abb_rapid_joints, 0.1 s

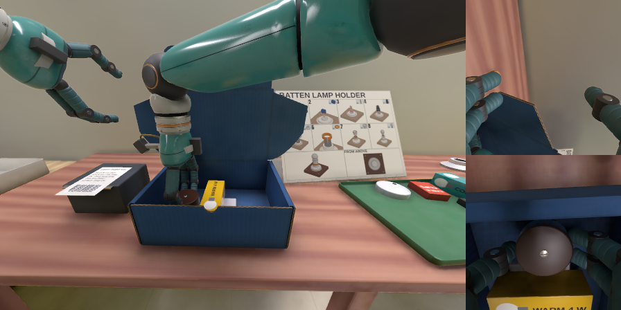R joints 94 5 -80 52 87 -81 65, 480 120 40, -1 0 -100, 100 1 -1, 49, tips 0 -34 145, 12 32 146, -12 33 147. L joints 35 66 -14 126 -141 66 45, 547 277 248, 86 -15 -48, 47 -8 88, 84, tips 0 51 146, 12 -50 147, -12 -50 147. Torso joints 481. Base. Head 2 22. Camera 201 3 253, 93 3 -38, 4 -100 0
T_ROB_R: MoveAbsJ [93.9,4.6,-79.5,51.9,86.7,-81.0,65.1], vmax, fine, tool0;
T_ROB_R: g_MoveTo 48.9;
T_ROB_R: Set_thumb [0.0,-33.6,145.4];
T_ROB_R: Set_index [11.5,31.6,146.4];
T_ROB_R: Set_middle [-11.5,33.1,146.6];
T_ROB_L: MoveAbsJ [35.3,66.1,-13.8,126.5,-140.6,65.6,44.5], vmax, fine, tool0;
T_ROB_L: g_MoveTo 84.0;
T_ROB_L: Set_thumb [0.0,51.2,145.7];
T_ROB_L: Set_index [11.5,-49.9,147.1];
T_ROB_L: Set_middle [-11.5,-49.9,147.1];
Set_torso [480.9];
Set_base [0.0,0.0,0.0];
Set_head [2.1,22.1];

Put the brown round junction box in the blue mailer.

T_ROB_R: MoveAbsJ [92.8,4.1,-80.3,51.2,86.1,-79.7,64.9], vmax, fine, tool0;
T_ROB_R: g_MoveTo 34.0;
T_ROB_R: Set_thumb [0.0,-21.6,143.1];
T_ROB_R: Set_index [11.5,23.4,145.1];
T_ROB_R: Set_middle [-11.5,22.8,145.3];
T_ROB_L: g_MoveTo 84.3;
T_ROB_L: Set_thumb [0.0,51.3,145.6];
T_ROB_L: Set_index [11.5,-50.2,147.0];
T_ROB_L: Set_middle [-11.5,-50.2,147.0];
Set_base [-0.1,0.1,0.0];
